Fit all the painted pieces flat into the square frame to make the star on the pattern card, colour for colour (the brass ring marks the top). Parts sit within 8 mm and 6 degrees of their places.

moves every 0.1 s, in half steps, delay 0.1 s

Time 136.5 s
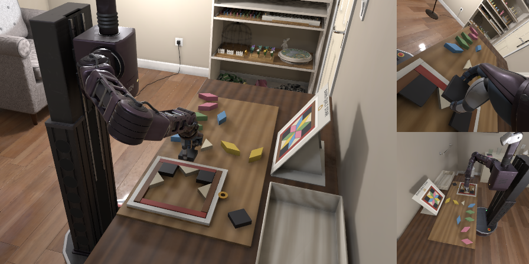C533 R498685495500600493528507596052t512507604i520572605m505572605r492534551l482533547e458612422

R430502413e363514468
R430506413e361512481
R431514414497498503500
R440526424
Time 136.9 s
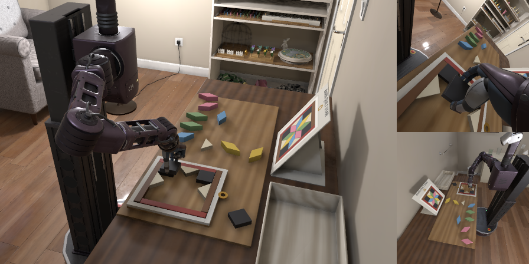C533 R484686477500600491529508595052t512507604i520572605m505572605r492534551l482533547e431615418

R454536442
R470540464
R486532483497500501500
R496520494
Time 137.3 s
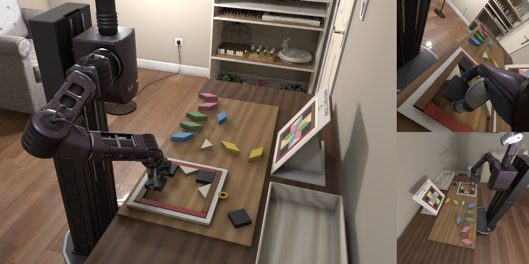C533 R476692466499600491528509596052t512507604i520572605m505572605r492534551l482533547e421616418

R500508500
hold
hold
hold
hold
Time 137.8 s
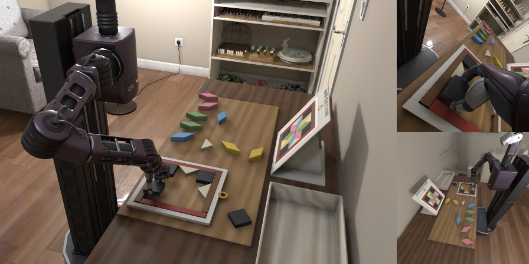C533 R475694465499599490528510595052t512507604i520572605m505572605r492534551l482533547e422616418

R501500503
R503500503
hold
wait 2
R501502498
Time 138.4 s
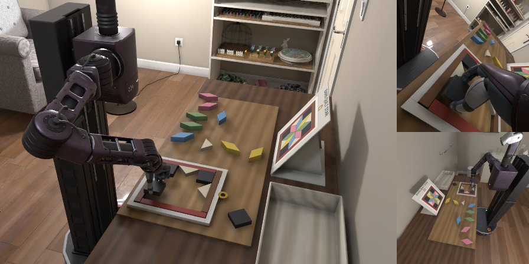C533 R475694466499599490528510595052t512507604i520572605m505572605r492534551l482533547e422616418

R502506496
R501516498
R500522500
R499522502
